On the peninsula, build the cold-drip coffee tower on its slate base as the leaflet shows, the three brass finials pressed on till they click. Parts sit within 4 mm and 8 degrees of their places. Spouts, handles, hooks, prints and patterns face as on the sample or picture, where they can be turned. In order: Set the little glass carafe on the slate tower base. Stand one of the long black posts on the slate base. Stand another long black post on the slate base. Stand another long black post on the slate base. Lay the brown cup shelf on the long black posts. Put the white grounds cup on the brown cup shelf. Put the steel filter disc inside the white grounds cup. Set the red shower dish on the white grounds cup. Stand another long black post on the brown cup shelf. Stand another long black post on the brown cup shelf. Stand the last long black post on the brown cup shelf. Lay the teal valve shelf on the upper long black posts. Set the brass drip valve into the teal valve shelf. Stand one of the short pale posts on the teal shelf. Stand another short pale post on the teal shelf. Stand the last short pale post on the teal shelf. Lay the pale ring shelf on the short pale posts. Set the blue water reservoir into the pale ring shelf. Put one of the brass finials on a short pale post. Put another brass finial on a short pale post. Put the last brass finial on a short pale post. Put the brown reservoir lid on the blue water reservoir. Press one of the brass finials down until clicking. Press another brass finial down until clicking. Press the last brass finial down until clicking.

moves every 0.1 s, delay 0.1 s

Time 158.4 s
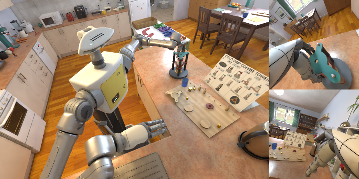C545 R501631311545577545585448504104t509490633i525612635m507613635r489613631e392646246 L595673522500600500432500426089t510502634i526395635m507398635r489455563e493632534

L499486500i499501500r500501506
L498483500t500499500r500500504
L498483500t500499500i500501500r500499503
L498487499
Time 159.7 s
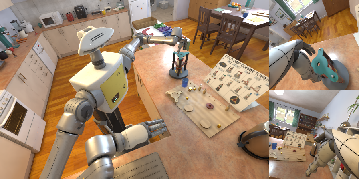C545 R501631311545577545585448504104t509490633i525612635m507613635r489613631e392646246 L596662517500600500430500428078t511496634i525402635m507401635r489457571e496629533

L505512453500512500500t501495500i500505500m500505500
L505524454500512500500t501495500i500504500m500504500
L505533457499512500500t500492500i500503500m500503500r500500499
L505537458499512500500t500499500i500501500m500501500r500499500
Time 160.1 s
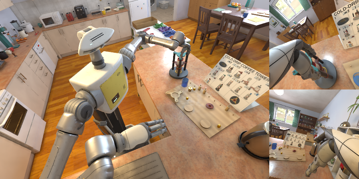C545 R501631311545577545585448504104t509490633i525612635m507613635r489613631e392646246 L598667498500600501420501440061t512488634i525411635m507411635r489457571e502625532

L505537459499511500500t500497500i500502500m500502500r500499500e519500493
L504538459499511500500t500501500i501500500m500499500r500500501
L504538459499511499500r500501500
L504538459499511499500i500499500m500499500
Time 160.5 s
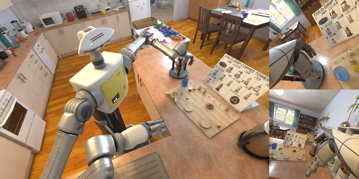C545 R501631311545577545585448504104t509490633i525612635m507613635r489613631e392646246 L600684481499600501411500454056t513485634i526413635m507413635r489456571e511625528

L505539459498511500500
L505539460498510500500
L504539461499510499500
L503535465499509499500
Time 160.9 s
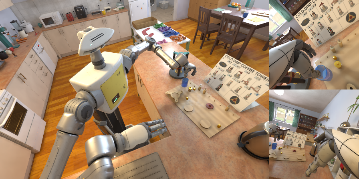C545 R501631311545577545585448504104t509490633i525612635m507613635r489613631e392646246 L603700464499600501405500468057t513485634i526412635m507412635r489457571e519639522

L503529472499507500500
L501521481
L500515488
L500507495500501499500
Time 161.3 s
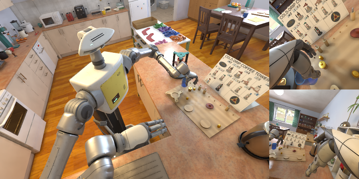C545 R501631311545577545585448504104t509490633i525612635m507613635r489613631e392646246 L604713452499600500403499478057t513485634i526412635m507412635r489457571e523653515

L499502499
hold
hold
L499505500t500498500i500502500m500502500
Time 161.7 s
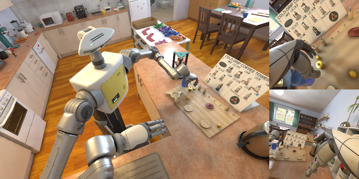C545 R501631311545577545585448504104t509490633i525612635m507613635r489613631e392646246 L604715450500600500402500478057t513485634i526412635m507412635r489457571e523655514

L499512500t501495500i500505500m500505500
L498515500t501492500i500509500m500508500
L498513500t502490500i500510500m500510500
L498509500t502490501i500511500m500511500
